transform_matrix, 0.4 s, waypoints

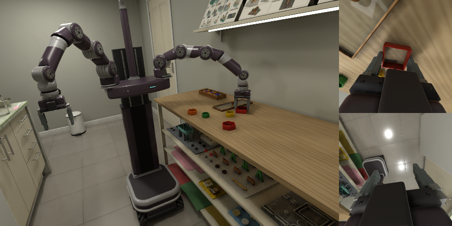R 426 -470 189, 0 0 -100, 0 -100 0, 94. L 413 591 29, -1 -1 -100, 81 59 -1, 68. Base. Camera 1365 -305 478, -88 34 -33, 40 91 -10
right matrix: 1.000 0.000 -0.002 0.426 0.000 -1.000 0.000 -0.470 -0.002 0.000 -1.000 0.189; gripper: 0.094
left matrix: -0.592 0.806 -0.007 0.413 0.806 0.592 -0.009 0.591 -0.004 -0.011 -1.000 0.029; gripper: 0.068
base: 0.000 0.000 0.000

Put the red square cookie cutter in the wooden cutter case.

left matrix: -0.592 0.806 -0.006 0.412 0.806 0.592 -0.009 0.592 -0.004 -0.011 -1.000 0.038; gripper: 0.062
